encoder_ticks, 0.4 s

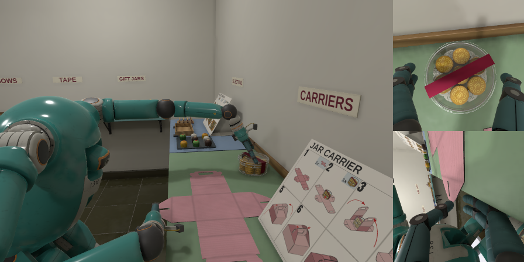R joints 23 69 -19 117 125 -52 101, 365 -154 2, 0 91 -41, 0 -41 -91, 17, tips 0 -17 145, 12 16 147, -12 16 147. L joints 106 38 -74 39 -98 59 -74, 795 176 76, 49 -9 -87, -18 -98 0, 126, tips 0 87 138, 12 -84 140, -12 -84 140. Torso joints 411. Base. Camera 432 -804 471, 10 96 -26, 99 -10 -1
2313,2832,1829,3376,3468,1458,3201,17,0,-17,145,12,16,147,-12,16,147,3258,2479,1211,2490,934,2724,1205,126,0,87,138,12,-84,140,-12,-84,140,411,0,0,2048

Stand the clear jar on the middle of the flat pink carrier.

2362,2806,1774,3404,3413,1499,3261,4,0,-12,145,12,9,147,-12,9,147,3240,2466,1205,2481,924,2697,1208,126,0,83,142,12,-79,143,-12,-79,143,411,0,0,2048
